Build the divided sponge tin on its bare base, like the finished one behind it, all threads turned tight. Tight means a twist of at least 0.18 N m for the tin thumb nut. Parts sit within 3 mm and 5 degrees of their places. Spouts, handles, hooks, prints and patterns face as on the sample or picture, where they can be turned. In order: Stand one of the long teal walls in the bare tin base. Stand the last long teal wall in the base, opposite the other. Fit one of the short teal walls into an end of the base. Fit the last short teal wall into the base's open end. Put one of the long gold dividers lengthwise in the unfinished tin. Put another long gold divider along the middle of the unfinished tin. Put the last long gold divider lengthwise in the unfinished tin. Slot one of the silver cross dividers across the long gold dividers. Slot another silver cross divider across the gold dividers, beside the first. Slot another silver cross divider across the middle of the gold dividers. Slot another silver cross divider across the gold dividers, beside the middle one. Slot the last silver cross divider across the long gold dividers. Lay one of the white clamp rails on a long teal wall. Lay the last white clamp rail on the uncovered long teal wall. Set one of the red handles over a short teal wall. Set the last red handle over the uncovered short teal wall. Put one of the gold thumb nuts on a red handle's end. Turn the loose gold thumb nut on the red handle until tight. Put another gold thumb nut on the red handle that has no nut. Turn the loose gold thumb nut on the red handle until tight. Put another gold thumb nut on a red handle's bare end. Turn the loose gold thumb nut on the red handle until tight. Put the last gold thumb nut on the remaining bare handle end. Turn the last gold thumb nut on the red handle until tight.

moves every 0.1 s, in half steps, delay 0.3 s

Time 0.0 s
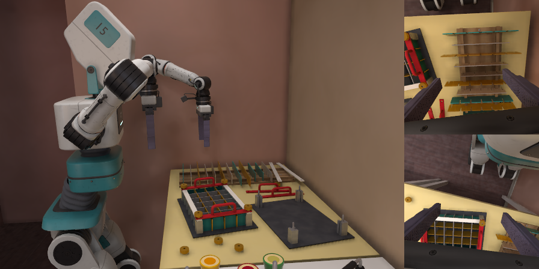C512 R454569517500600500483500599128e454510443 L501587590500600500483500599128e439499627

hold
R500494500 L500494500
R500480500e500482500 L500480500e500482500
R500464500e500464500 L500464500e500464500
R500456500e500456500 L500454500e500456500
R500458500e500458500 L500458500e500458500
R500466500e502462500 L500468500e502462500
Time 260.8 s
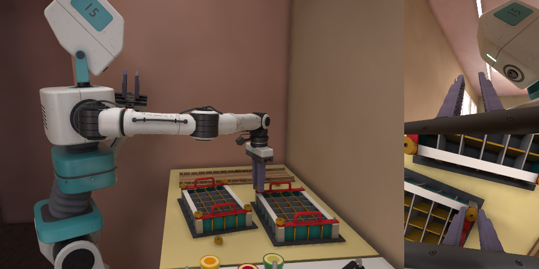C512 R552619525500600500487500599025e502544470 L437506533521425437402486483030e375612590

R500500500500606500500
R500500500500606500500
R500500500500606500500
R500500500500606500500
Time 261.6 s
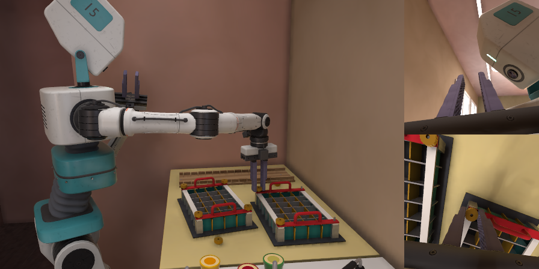C512 R552620525500600500600500510025e502543470 L437506533521425437402486483030e374612590

R500500500502604500500
R500500500500606500500
R500500500500606500500
R500500500502606500500
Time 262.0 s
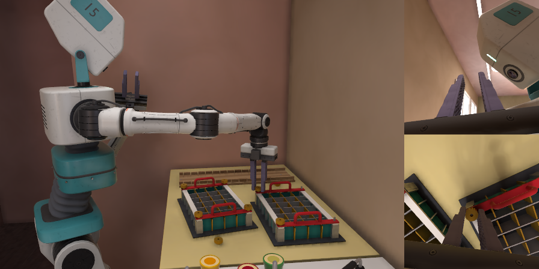C512 R552620525500600500577500436025e502543470 L437506533521425437402486483030e374612590

R500500500502606500500
R500500500502606500500e502492500
R500500500502606500500 Le500500502
R500500500502606500500
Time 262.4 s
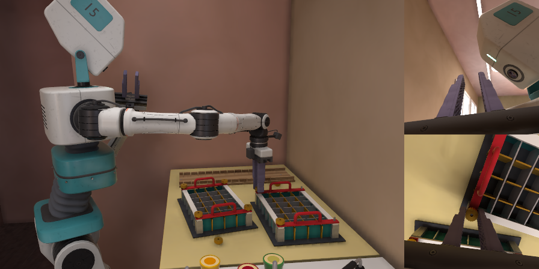C512 R552620525500600500508500400025e502544470 L437506533521425437402486483030e374612590

R500500500502606500500
R500500500502606500500
R500500500502606500500
R500500500500606500500
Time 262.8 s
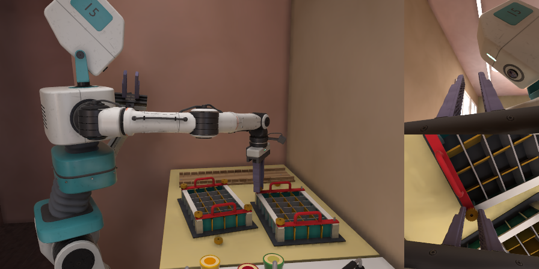C512 R552620525500600500434500425025e502543470 L437506533521425437402486483030e375612590

R500500500500606500500
R500500500500598500510
R500500500500558500500
R500500500500510500500
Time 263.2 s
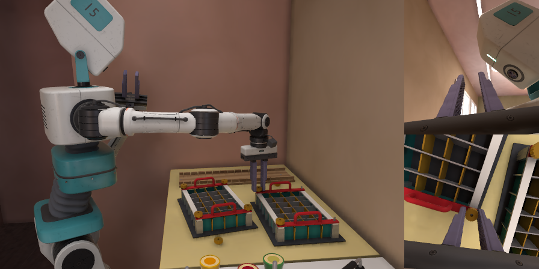C512 R552620525500600500400500495025e502543470 L437506533521426437402486483030e375612590

R500500500500456500500
R500500500500414500500
R500500500500398500500
R500500500500396500500
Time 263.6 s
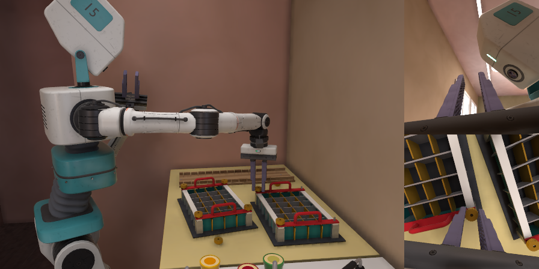C512 R552620525500600500401500516035e502543470 L437506533521426437402486483030e374612590

R500500500500396500500
R500500500502394500500
R500500500502394500500
R500500500500396498500
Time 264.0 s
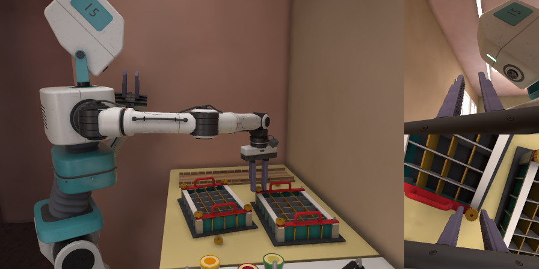C512 R552620525500600500413500451035e502543470 L437506533521426437402486483030e374612590

R500500500500396498500
R500500500500396500500e501494504
R500500500500396500500
R502498500500394500500
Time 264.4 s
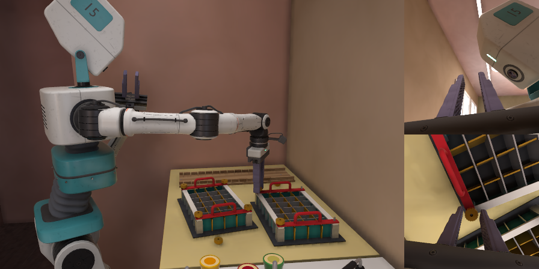C512 R552620525500600501474501403035e502544469 L437506533521426437402486483030e374612590

R500500498500394500500
R500500500500396500500
R500500500500396500500
R500500502500396500500
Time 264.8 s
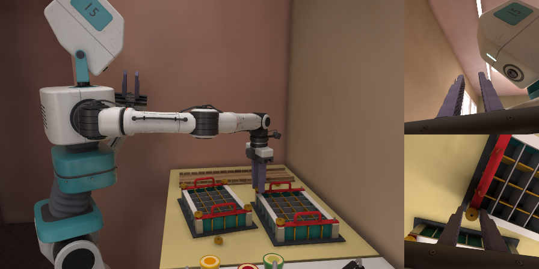C512 R552619525500600500551501414035e502543470 L436506533521426437402486483030e374612590

R500500502500396500500
R500500500500394500500
R500500500500394500500
R500500500500396500500
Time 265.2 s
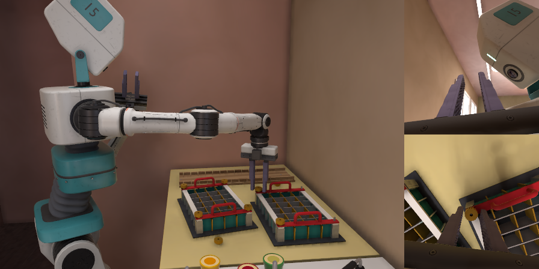C512 R552620525499600500597501475035e502543470 L437506533521425437402486483030e374612590

R500500500500396500500
R500500500500396500500
R500500500500396500500
R500500500500396500500
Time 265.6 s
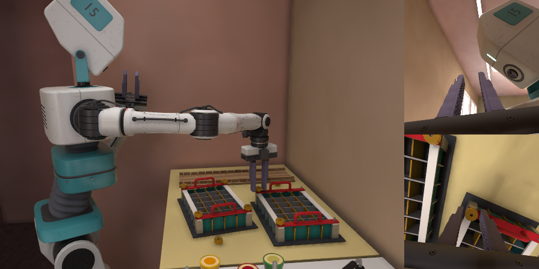C512 R552620525500600500586500551035e502544470 L437506533521425437402486483030e374612590

R500500498500394500500
R500500498500394500500
R500500500500396500500
R500500500500402500485
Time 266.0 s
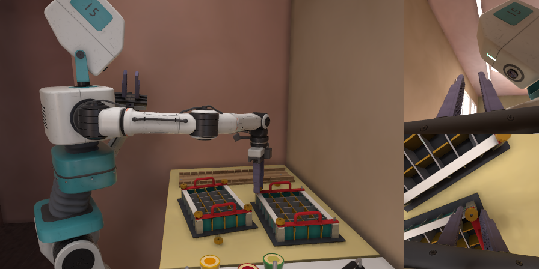C512 R552620525500600500524500597035e502544470 L437506533521425437402486483030e374612590

R500500500500436500500
R500500500500474500500
hold
hold
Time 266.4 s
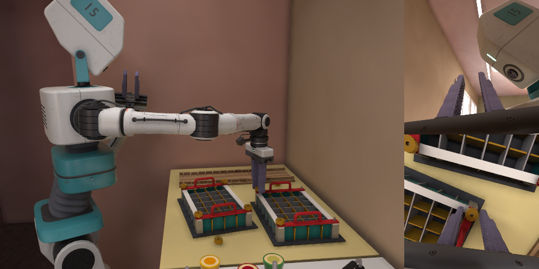C512 R552620525500600500453500588035e502544470 L437506533521425437402486483030e374612590

hold
R500500500500500500492
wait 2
R500500500500544500500
R500500500500588500500
R500500500500604500500
